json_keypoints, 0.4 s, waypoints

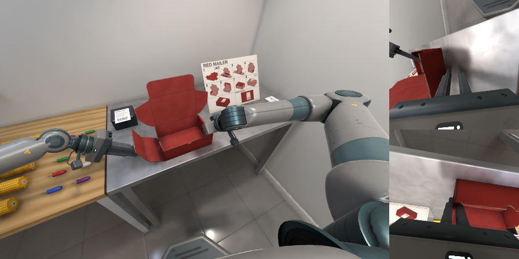R 589 -204 47, 61 11 -79, -18 98 0, 9. L 551 144 39, 13 -73 -67, -12 66 -74, 20. Base. Camera 134 -21 532, 69 -18 -70, -26 -97 0
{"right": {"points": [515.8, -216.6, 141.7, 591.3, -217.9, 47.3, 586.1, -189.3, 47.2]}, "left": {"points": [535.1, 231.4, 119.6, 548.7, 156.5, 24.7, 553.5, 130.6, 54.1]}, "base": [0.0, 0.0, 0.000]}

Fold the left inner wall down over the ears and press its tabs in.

{"right": {"points": [515.4, -217.0, 141.2, 590.9, -216.8, 47.0, 586.2, -190.7, 47.1]}, "left": {"points": [535.6, 211.6, 131.6, 547.7, 146.9, 26.1, 555.6, 103.1, 74.2]}, "base": [0.3, 0.0, 0.000]}
